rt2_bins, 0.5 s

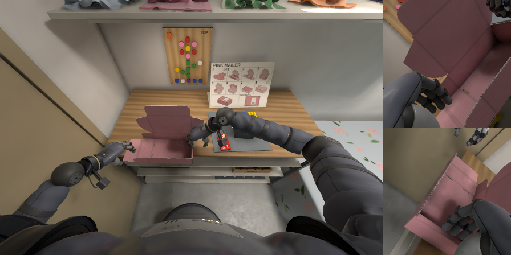R 441 -35 885, 0 -5 -100, 2 100 -5, 46, tips 15 16 124, 21 77 125, 4 78 125, -12 79 122, -28 80 109. L 376 289 900, 24 -12 -96, -87 41 -27, 41, tips 15 -19 124, 21 -75 125, 4 -75 125, -12 -76 122, -28 -77 109. Base. Head 0 53. Camera 124 -1 1450, 61 0 -79, 0 -100 0

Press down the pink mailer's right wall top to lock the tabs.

0 129 129 128 128 128 128 131 128 128 128 128 128 128 128 128 128 128 128 128 128 128 128 128 128 128 128 128 128 147 128 128 128 128 128 128 128 128 128 128 128 128 128 128 128 128 128 128 128 128
